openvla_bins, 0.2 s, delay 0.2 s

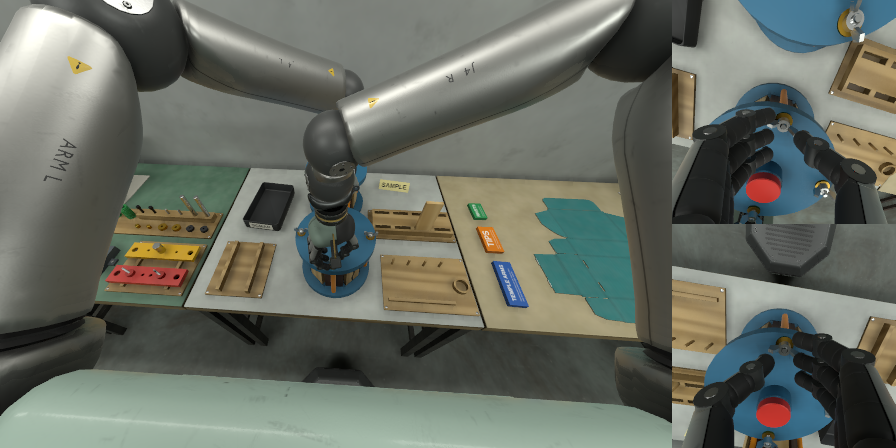R -7 74 526, 1 63 78, -99 14 -10, 18, tips 0 -19 145, 23 17 146, 0 17 146, -23 17 146. L 6 -75 648, 0 63 78, 99 -11 9, 19, tips 0 19 145, 23 -17 146, 0 -18 146, -23 -18 146. Base. Camera 680, 0 -63 -78

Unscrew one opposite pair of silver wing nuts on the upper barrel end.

128 131 132 129 182 195 35 128 128 128 128 128 128 128 128 128 128 128 128 128 131 132 128 184 195 39 128 128 128 128 128 128 128 128 128 128 128 128 128 128 128
